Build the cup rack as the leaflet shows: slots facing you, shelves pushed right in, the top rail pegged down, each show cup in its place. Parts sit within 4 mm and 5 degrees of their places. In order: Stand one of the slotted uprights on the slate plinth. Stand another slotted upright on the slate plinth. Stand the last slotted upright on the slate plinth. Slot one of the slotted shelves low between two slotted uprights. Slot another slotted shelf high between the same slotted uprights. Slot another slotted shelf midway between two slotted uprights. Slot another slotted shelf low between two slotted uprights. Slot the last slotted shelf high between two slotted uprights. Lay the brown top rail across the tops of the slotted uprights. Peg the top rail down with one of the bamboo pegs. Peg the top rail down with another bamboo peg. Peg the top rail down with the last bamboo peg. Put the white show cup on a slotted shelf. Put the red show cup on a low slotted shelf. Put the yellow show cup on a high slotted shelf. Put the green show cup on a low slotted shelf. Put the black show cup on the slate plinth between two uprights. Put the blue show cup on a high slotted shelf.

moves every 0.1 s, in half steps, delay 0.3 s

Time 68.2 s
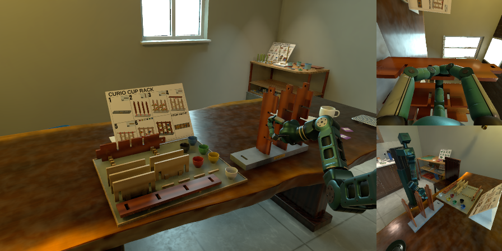C523 R590602505456502590543412523003t500494647i506503648m485509652e614615398

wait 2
Rt500514490i476486480m533481474
Rt500500498i492495493m518490488
Rt500483504i512507502m497502498
Rt500477505i519511504m490506500
Rt500476505i522513505m488507501
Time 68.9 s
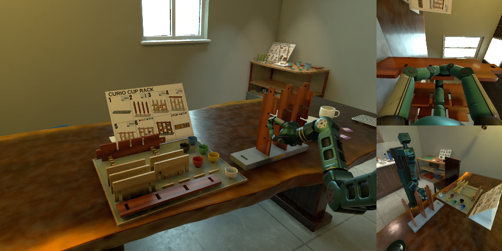C523 R590603505456502590543412522004t500493647i506504648m485509652e614615398

Rt500488503
Rt500497501i506503501m496502501
Ri500500501
R505500490i498499500
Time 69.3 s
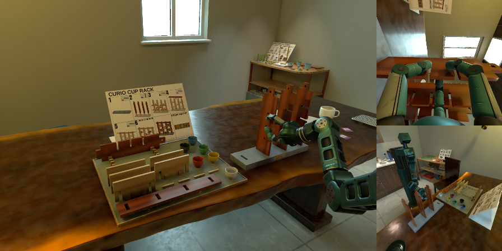C523 R590603505456502590543412522043t500469652i526515652m475515652e614615398

R516496471t500501500
R525494454
R530492448
R522494448498502502500t500506500i496497500m504498500
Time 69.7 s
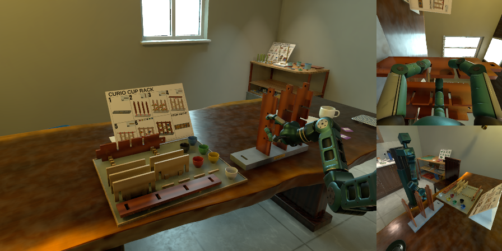C523 R592602502456502590543412522043t500470653i526515653m474515652e615616396

R508498449492504505500
R483504457484506505500i496498500m504498500
R456510469475510508500t500503499i497498499m503498499
R432514477467512511500t500509496i489494495m511494495
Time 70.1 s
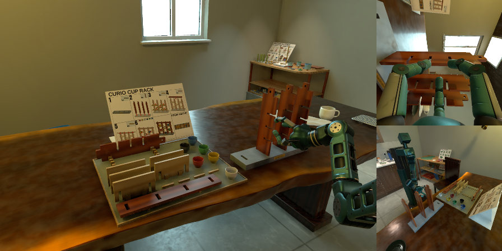C523 R596601491458503591545414524036t500475653i523513653m476514652e616622389

R420518478465512511500t500502499i498499499m502499499
R412518477465510509500t500506498i493496497m507496497
R408518475465510509500t500495502i504502503m496502503
R404518471465512509500
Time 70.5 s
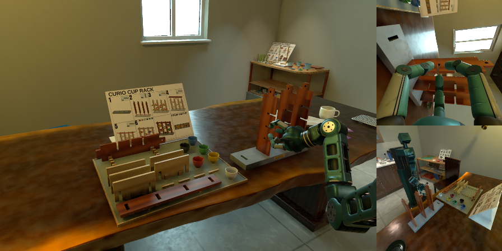C523 R584605485464521591553424538021t500481650i516509650m484509650e609623389

R401520465465512509500
R399518461465512509500
R399516459466512507500
R398514456466512507500
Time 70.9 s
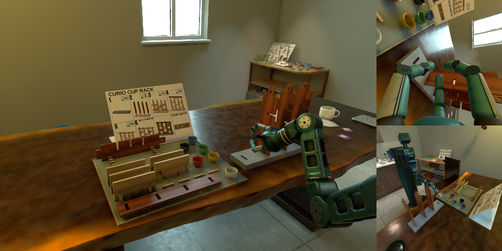C523 R563609478470542586561439551028t500477652i519511652m481511652e598621391

R402514453466512507500
R404512449466512505500
R406510445468514504500
R407508443468514502500
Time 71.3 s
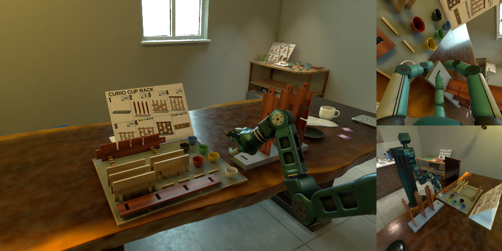C523 R542613469475561575569456558029t500477652i520511653m480511652e585617392

R407506439468514502500
R409502437468514502500
R413500432470514502500
R415498430470516500500
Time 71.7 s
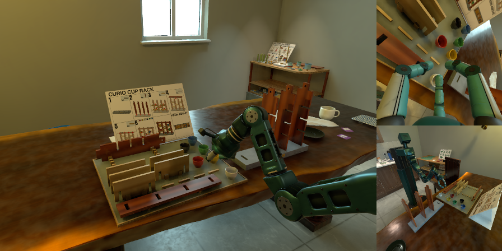C523 R522616456481577561576472559029t500477652i520511653m480511652e571612391

R416498428470516500500
R418496428470516500500
R420494428470516500500
R420492426470516500500
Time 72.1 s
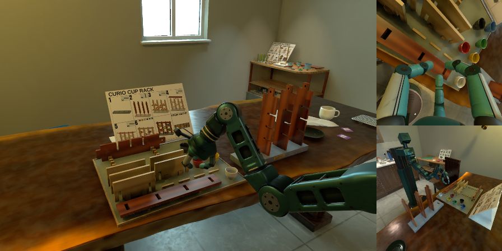C523 R503616441487589544583485554029t500477652i520511653m480511652e559605388

R422490424470516500500
R424490421470516500500
R426490421472516498500
R428490421472516498500
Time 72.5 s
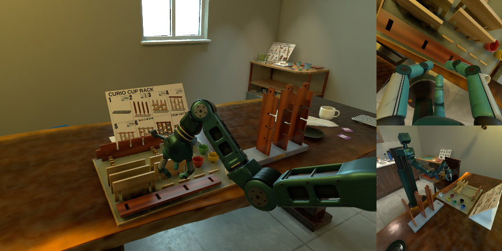C523 R486615424492597524589496546029t500477652i520511653m480511652e548597385

R432490423472516500500
R443490434476514500500
R458492451482510499500
R474496470490506501500
